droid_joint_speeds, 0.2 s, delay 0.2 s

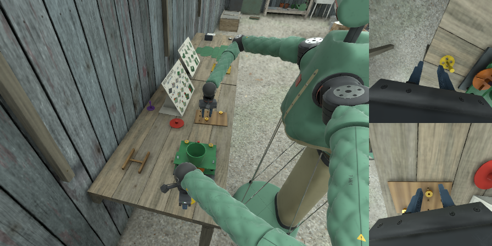R joints 74 50 -103 123 67 -75 -33, 580 -175 95, 0 0 -100, 94 34 0, 40. L joints 68 80 -93 119 74 -70 53, 571 479 121, 0 -1 -100, 19 -98 1, 36. Torso joints 810. Base. Camera 484 890 944, 17 -73 -66, -97 -24 2

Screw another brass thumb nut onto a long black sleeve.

[-0.09, 0.08, -0.03, -0.08, -0.08, 0.11, -0.12, 0.64, 0.00, 0.00, 0.00, -0.01, 0.00, 0.00, -0.01, 0.67, 0.001, 0.000, 0.000, 0.00]
